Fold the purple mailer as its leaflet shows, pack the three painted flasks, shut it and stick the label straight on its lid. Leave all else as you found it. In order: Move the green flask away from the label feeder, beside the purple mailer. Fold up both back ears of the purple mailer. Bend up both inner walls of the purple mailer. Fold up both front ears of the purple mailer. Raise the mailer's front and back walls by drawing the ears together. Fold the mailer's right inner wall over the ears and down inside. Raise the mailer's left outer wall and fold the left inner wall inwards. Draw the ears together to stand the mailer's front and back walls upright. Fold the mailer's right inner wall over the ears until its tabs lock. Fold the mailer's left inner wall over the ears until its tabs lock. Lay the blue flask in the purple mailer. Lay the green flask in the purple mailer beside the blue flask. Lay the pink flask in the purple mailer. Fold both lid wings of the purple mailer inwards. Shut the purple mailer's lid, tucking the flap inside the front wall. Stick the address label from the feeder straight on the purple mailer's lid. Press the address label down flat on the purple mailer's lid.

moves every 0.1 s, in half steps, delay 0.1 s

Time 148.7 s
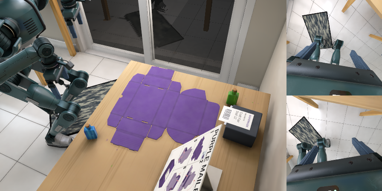C548 R394687432500600500495500400110e331644392 L401669514499600500494500400110e404624588

hold
B503498498
B510494493
B519488487
B528482481
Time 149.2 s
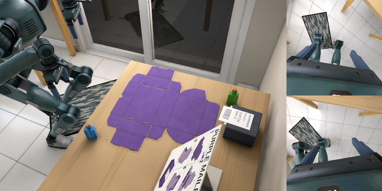C548 R395687430500600500493500400110e331644391 L403669511500600500493500400110e406624586

B537477475
B544473469
B549469465
B552466463
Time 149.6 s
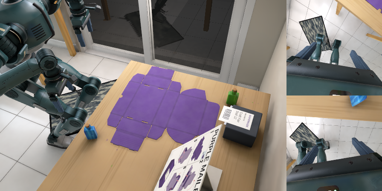C548 R403687411500600500485500401110e336644380 L418669492500600500484500401110e424624568

B554464463
B554464462
B553466463
B549468465
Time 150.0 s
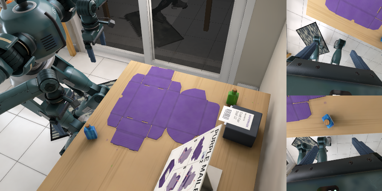C548 R411687384500600500474501403110e341644361 L436669462499600500473500404110e451624538

B545471468
B539475472
B532480478
B523486484
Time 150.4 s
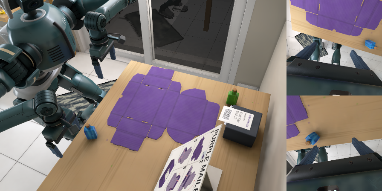C548 R416687362500600501465501406110e343644344 L447669437499600501464500407110e470624509

B514491490
hold
hold
hold
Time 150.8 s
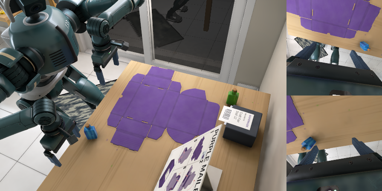C548 R416687356500600501463501407110e344644338 L450669430499600501462500408110e476624499

hold
hold
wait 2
E510501
E535502
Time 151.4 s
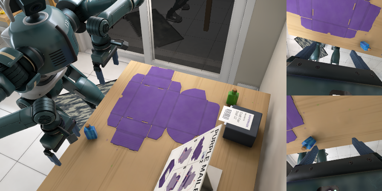C548 R416687356500600500463500407110e344644339 L450669431500600500462500408110e476624500

E566504
E589505
E591505
E572504
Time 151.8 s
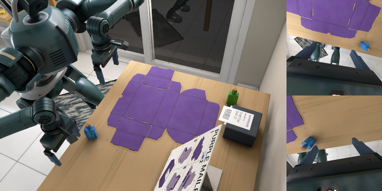C548 R416687356500600500463500407110e344644339 L450669431500600500462500408110e476624500

hold
hold
hold
hold
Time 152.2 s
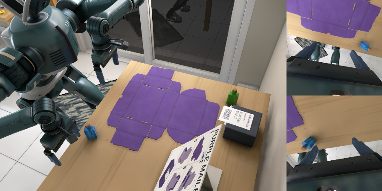C548 R416687356500600500463500407110e344644339 L450669431500600500462500408110e476624500

hold
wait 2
B503500500
B512500501
B521500501
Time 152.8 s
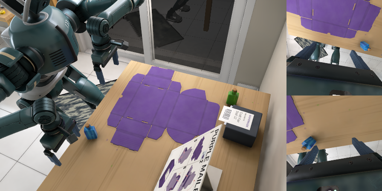C548 R416687356500600500463500407110e344644339 L450669431500600500462500408110e476624499

B522500501
B512500501
hold
hold
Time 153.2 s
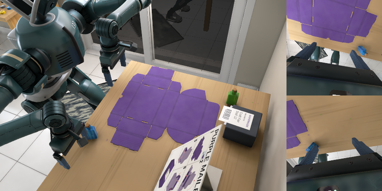C548 R425687353500600500463500407110e352644336 L458670428499600500462500407110e483624497

hold
hold
hold
L542506498495464489494
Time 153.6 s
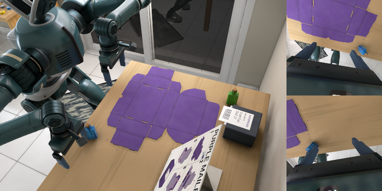C548 R424687353500600500463500407110e351644336 L457669428499600500462500407110e483624497

L585514496489428479487
L600516496484416476500
L595516496480416478490
L597514495476416479500
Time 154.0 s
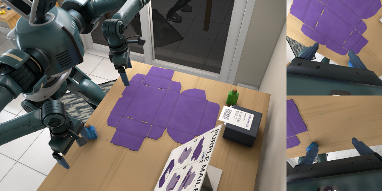C548 R424687353500600500463500407110e351644336 L471672428513599496504496400097e484623501

L597514495473418481494
L597514495466418481500
L597516495465420482494
L597516495461422484500
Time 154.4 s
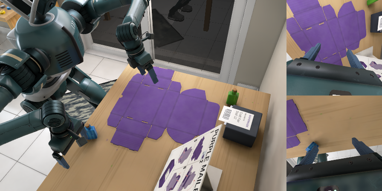C548 R424687353500600500463500407110e351644336 L493675427532594491559473424084e485623505

L597516493456424483493e506514509
L597514495451426485500
L597514495447428487494
L597516495445430488500
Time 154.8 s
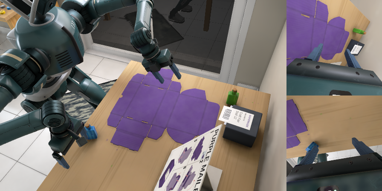C548 R424687353500600500463500407110e351644336 L514678426550586485584448481071e486627508

L595516494443434488494
L595516496438436491500
L597516495433438490493
L597516493432442491500
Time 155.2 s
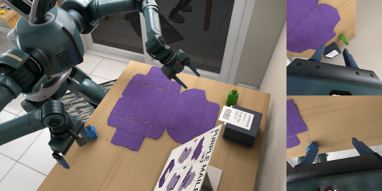C548 R424687353500600500463500407110e351644336 L536682425565573481572448547059e488636508

L595516494430446492494
L595516494428450493500
L587516495431456496500
L552510496455474497500
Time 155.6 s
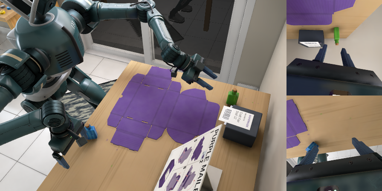C548 R424687353500600500463500407110e351644336 L557685424579557477539482590046e489648506

L518502497484490498500
L501498497
hold
hold
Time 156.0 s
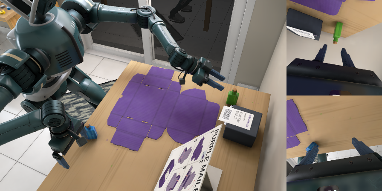C548 R424687353500600500463500407110e351644336 L564686423582551476528500596046e488652504

hold
L523518497
L546536496500502500500
L555542491
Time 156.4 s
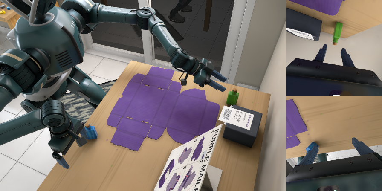C548 R424687353500600500463500407110e351644336 L568689423582552476528500596046e488653503

L553534487
L536524488
L519514494
L510506498
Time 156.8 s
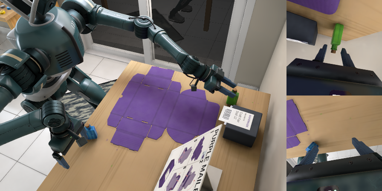C548 R424687353500600500463500407110e351644336 L577696421582551476528500596046e485658492

L504500498
hold
L500498500500500500467
hold
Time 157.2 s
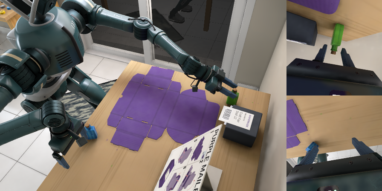C548 R424687353500600500463500407110e351644336 L578696421582551476529500596046e484658490

L500500500
hold
hold
hold
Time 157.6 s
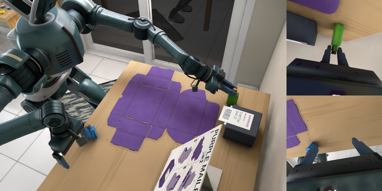C548 R424687353500600500463500407110e351644336 L578696421582551475529500596020e484658490

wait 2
L486470514501508502500
L470446532502518506500e533462597
L451456550502528506500e530464628
L436486561502536506500
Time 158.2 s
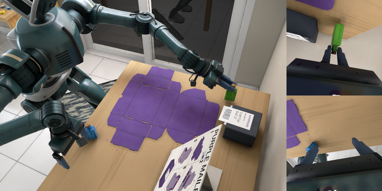C548 R424687353500600500463500407110e351644336 L575690424580553471534500594020e487654500

L428498568502542506500
L426498569500544504500
L426500569498544501500
L426504569497542497500e465490622
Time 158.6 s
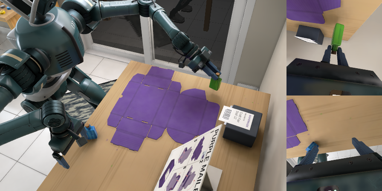C548 R424687353500600500463501407110e351644336 L560688438566556450560500580020e488651531

L433520559496538495500e466494596
L446536548496532495500
L468538528497518497500
L487528512
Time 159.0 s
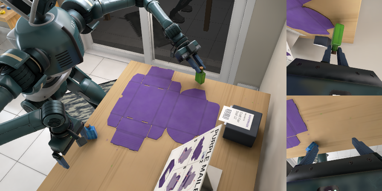C548 R424687353500600500463500407110e351644336 L546692451552552432579500561020e481651552

L498514501
hold
hold
hold
L500500500500500500520
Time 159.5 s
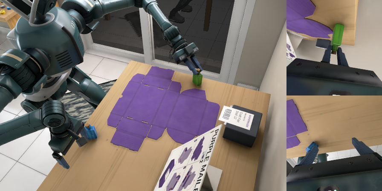C548 R424687353500600500463500407110e351644336 L544696453550551431581500559020e480653554

hold
hold
hold
L492490512
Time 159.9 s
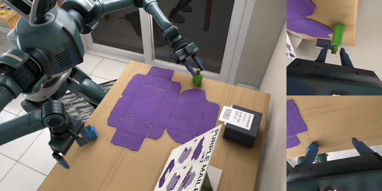C548 R424687353500600500463500407110e351644336 L544696453550551431581500559040e480653554

L477466533
L469434545
L472406542
L479394528e476458531
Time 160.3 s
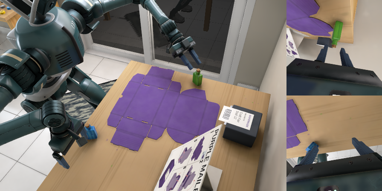C548 R424687353500600500463500407110e351644336 L540689459551551431581500559040e476650561

L490392513e489458511
L497414503e496470502
L501456497
L502490499
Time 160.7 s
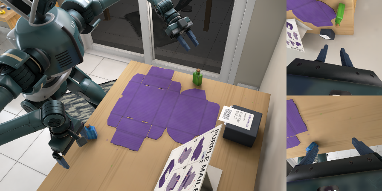C548 R424687353500600500463500407110e351644336 L537667462550551430581500559040e473642565

hold
L500500500
hold
hold
B496500500
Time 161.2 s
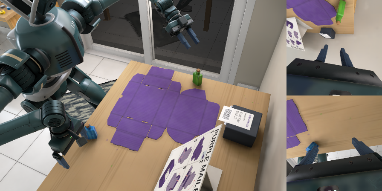C548 R424687353500600500463500407110e351644336 L538666462550551430581500559040e473641565

B484500500
B469499500
B459499499
B460499499
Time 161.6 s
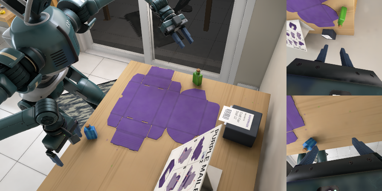C548 R415687356500600500463500407110e345644338 L529666465550551430581500559040e467641567

B470499500
hold
hold
hold
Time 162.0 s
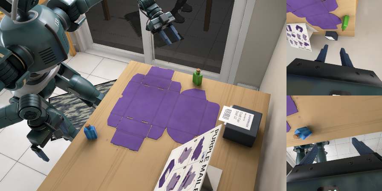C548 R405687360501600500463500407110e332644343 L519665469550551430581500559040e455641572

hold
hold
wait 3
R502500499
R510496498
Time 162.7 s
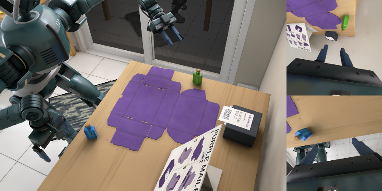C548 R406687360500600500463500407110e333644342 L520666469550551430581500559040e455641571

R523492497497500499500
R539486495497500497500
R556478494497500497500
R570472497494500496500
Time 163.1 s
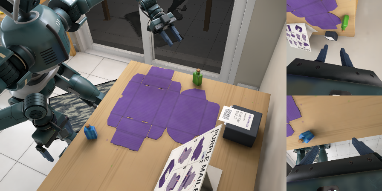C548 R411685359501600499463500407110e338643342 L520666469550551430581500559040e455641571

R582468501493500494500
R593464505493500494500e581464504
R600460513493500494500e593460512
R602456523493500492500e594460520
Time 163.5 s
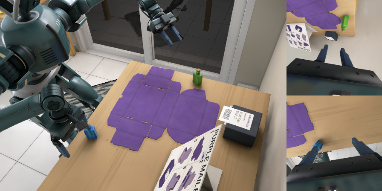C548 R428678360504600495463497407110e355636341 L520666469550551431581500559040e455641571

R602456534493500492500e593462527
R598458540493500492500e589466533
R592460545494500490500e580468537
R582462547494500491500e570468540
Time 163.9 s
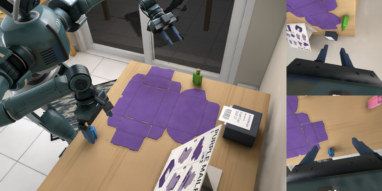C548 R451669367509599490463494407110e376628347 L520665469550551430581500559040e455641571

R570466545494500491500e562472540
R559474543497500493500e549480536
R545480536498500494500
R530486525
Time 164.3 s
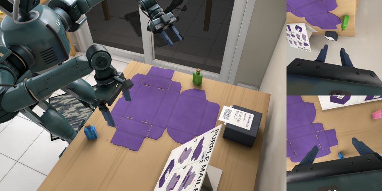C548 R467661377515598487462493408110e390622356 L520666469550551430581500559040e455641571

R514492514
R504498505499500498500
hold
hold
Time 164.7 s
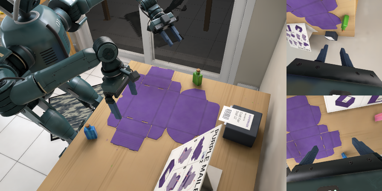C548 R471660381516598486462493408110e394621359 L520666469550551430581500559040e455641571

R509520496500498500460 L501514497527518482460
R519542492500498500460 L502530495553536465500
R521552489500500500460 L503536492562544462500
R520550490500500500460 L504534494563546464500
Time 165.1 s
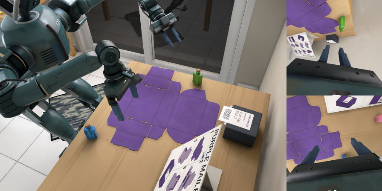C548 R473664380517598486463493407099e395623359 L520669468548558435587479545026e457640569

R520548492500500500460 L501532493562550466500
R522548491500500500460 L501534493561554469500e520478459
R520548492500500500460 L504534494558556472500
R520550492499500498460 L504534494557558475500
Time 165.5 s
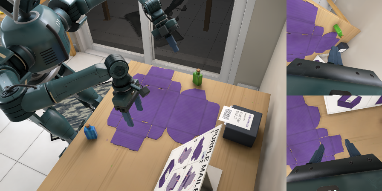C548 R477675378516598486462493408063e398628359 L521676467543574448584447493000e462637560

R520550492499500498460 L501536493556562477500
R520548492500500500460 L501534493554564480500
R519548492500498500464 L504532494553564483500
R519548492 L504534494553568487500
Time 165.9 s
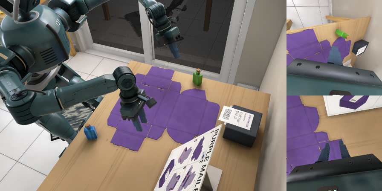C548 R482686376517598486462493408027e401633360 L521684465536586464557449436000e466634550

R517550493 L501536493551570492500
R515552494 L501538493549570493500
R511552495 L504544494548572496500
R507552497 L502556495546570501500
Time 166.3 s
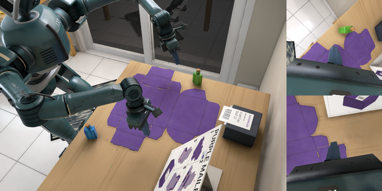C548 R486697375517598486463493407000e404639362 L522691464529594482511478403000e469634538

R505552496 L501578493536562505500
R502550499 L502594495528548504500e506534452
R501544502 L501576497516526502500
R501534502 L499544498504508500500
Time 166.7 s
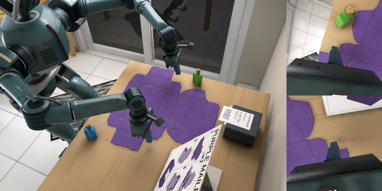C548 R487708374517598486463493407000e405644363 L523708463522598497466505406000e471640526

R501524502e503506503 L500524500
R500518500e503502503 L500516500
R500514500 L500514500
hold
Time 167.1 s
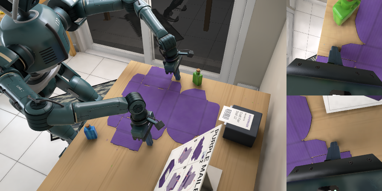C548 R487713374518597486463493408000e406646363 L523714462522597498462507408000e472642524

hold
R504510509 L498510494
R507506517 L494506490
R511504528 L490504480
